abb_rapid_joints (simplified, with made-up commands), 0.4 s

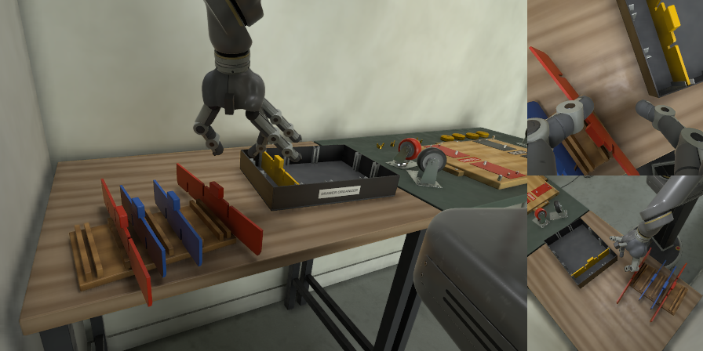R joints -83 38 -52 107 10 43 114, 538 333 151, 34 -8 -94, -18 -98 2, 51, tips 0 -38 176, 30 125 157, 0 36 178, -30 123 158. Torso joints 760. Camera -103 379 367, 91 -15 -40, -14 -99 7
MoveAbsJ [-82.8,37.9,-51.8,106.5,10.1,42.6,114.1], v10, fine, tool0;
g_MoveTo 50.7;
Set_thumb [0.0,-38.4,176.0];
Set_index [30.3,125.0,156.7];
Set_middle [0.0,35.6,177.9];
Set_ring [-30.3,123.1,158.5];
Set_torso [760.3];

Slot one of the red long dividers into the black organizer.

MoveAbsJ [-89.1,45.1,-57.8,101.1,9.6,54.8,129.5], v100, fine, tool0;
g_MoveTo 50.8;
Set_thumb [0.0,-38.3,176.1];
Set_index [30.3,125.3,156.8];
Set_middle [0.0,35.9,178.0];
Set_ring [-30.3,125.3,157.0];
